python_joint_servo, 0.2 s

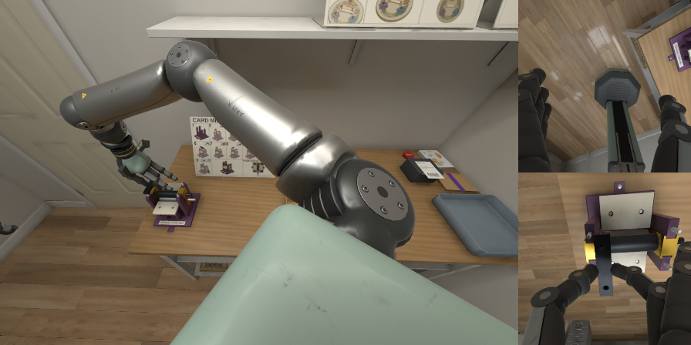R joints 109 11 -128 65 -66 30 -71, 662 -144 202, 1 0 -100, -81 -58 -1, 13, tips 0 -16 145, 23 87 141, 0 14 146, -23 84 143. L joints 133 21 -130 84 -73 42 -125, 593 192 373, 0 0 -100, 0 -100 0, 126, tips 0 76 145, 23 -74 147, 0 -74 147, -23 -74 147. Torso joints 818. Base. Head -54 48. Camera 103 -63 703, 39 -54 -75, -81 -59 0
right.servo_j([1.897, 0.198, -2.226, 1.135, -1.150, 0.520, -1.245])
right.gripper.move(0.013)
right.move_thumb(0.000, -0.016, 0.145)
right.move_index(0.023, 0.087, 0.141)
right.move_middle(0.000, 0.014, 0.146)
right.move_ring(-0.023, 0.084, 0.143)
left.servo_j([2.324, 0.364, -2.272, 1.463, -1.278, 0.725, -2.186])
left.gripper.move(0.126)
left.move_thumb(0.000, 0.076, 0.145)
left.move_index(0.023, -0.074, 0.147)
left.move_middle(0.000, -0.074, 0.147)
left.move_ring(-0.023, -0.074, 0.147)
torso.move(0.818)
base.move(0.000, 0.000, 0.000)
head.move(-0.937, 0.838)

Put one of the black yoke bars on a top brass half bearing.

right.servo_j([1.880, 0.157, -2.246, 1.078, -1.154, 0.532, -1.254])
right.gripper.move(0.000)
right.move_thumb(0.000, -0.009, 0.142)
right.move_index(0.023, 0.090, 0.140)
right.move_middle(0.000, 0.002, 0.141)
right.move_ring(-0.023, 0.087, 0.141)
left.servo_j([2.320, 0.361, -2.275, 1.455, -1.277, 0.728, -2.190])
